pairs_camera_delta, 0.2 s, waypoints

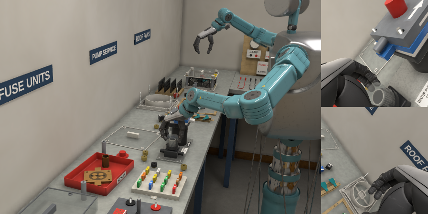R 235 -304 2048, -4 95 32, -100 -4 -2, 36, tips 14 21 124, 24 72 125, 6 73 125. L 51 129 1551, -4 95 30, 87 18 -47, 41, tips 15 -19 125, 24 -74 125, 6 -75 126. Base. Camera 699, 4 -95 -32

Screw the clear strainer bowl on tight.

R: position x=+1 y=+0 z=+0 rotation rx=-0.4 ry=+0.3 rz=-0.2 grip=-1 thumb thumb_x=+0 thumb_y=+0 thumb_z=+0 index index_x=+0 index_y=+0 index_z=+0 middle middle_x=+0 middle_y=+0 middle_z=+0 | L: position x=+0 y=+2 z=+1 rotation rx=-1.5 ry=+36.3 rz=+10.9 grip=-14 thumb thumb_x=+1 thumb_y=-19 thumb_z=-4 index index_x=-1 index_y=+9 index_z=-2 middle middle_x=+0 middle_y=+9 middle_z=-1 | base forward=+0 left=+0 turn_left=+0.0
